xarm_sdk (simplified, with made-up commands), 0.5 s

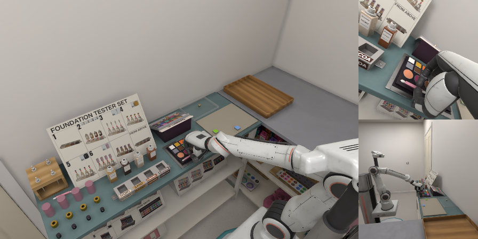R 536 63 13, 18 0 -98, 98 -9 18, 0, tips 24 54 155, 26 77 157, 10 64 89, -14 61 79, -31 60 72. Base. Camera -45 585 930, 60 -46 -66, -61 -79 0
arm.set_servo_cartesian([536.3, 62.6, 12.8, 169.7, -0.6, 85.1])
arm.set_gripper_position(0)
arm.move_thumb(24.1, 53.7, 154.6)
arm.move_index(26.1, 77.2, 157.0)
arm.move_middle(9.5, 63.9, 88.9)
arm.move_ring(-14.1, 61.3, 79.4)
arm.move_little(-31.2, 59.8, 72.1)
base.move(0.0, 0.0, 0.0)

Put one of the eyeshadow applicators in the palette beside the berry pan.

arm.set_servo_cartesian([535.5, 63.1, 10.3, 169.8, -0.6, 85.1])
arm.move_thumb(25.3, 60.8, 151.4)
arm.move_index(27.1, 71.3, 153.4)
arm.move_middle(9.5, 63.9, 88.8)
arm.move_ring(-14.3, 61.7, 79.1)
arm.move_little(-30.3, 58.9, 72.7)
base.move(-0.1, 0.0, 0.0)
